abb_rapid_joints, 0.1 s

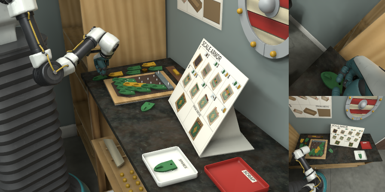R joints -5 21 117 57 -88 -58, 349 -193 32, 4 6 -100, 28 96 7, 3, tips 17 34 106, 18 60 108, 6 44 74, -10 40 66, -22 39 59. Torso joints 456. Base. Camera -688 -1567 748, 62 65 -44, 71 -71 -4
MoveAbsJ [-4.9,20.6,116.6,57.4,-88.2,-58.3], vmax, fine, tool0;
g_MoveTo 3.2;
Set_thumb [17.3,33.7,106.0];
Set_index [18.1,60.1,108.1];
Set_middle [6.4,43.7,74.0];
Set_ring [-10.1,39.9,66.0];
Set_little [-21.6,39.2,59.3];
Set_torso [456.1];
Set_base [0.0,0.0,0.0];

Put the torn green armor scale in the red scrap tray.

MoveAbsJ [-3.3,31.2,113.8,66.5,-84.8,-52.3], vmax, fine, tool0;
g_MoveTo 3.3;
Set_thumb [17.3,32.9,106.0];
Set_index [18.7,60.2,108.0];
Set_middle [6.3,43.8,74.2];
Set_ring [-10.1,39.8,66.0];
Set_little [-21.0,39.3,58.4];
Set_base [-0.1,-0.1,0.0];
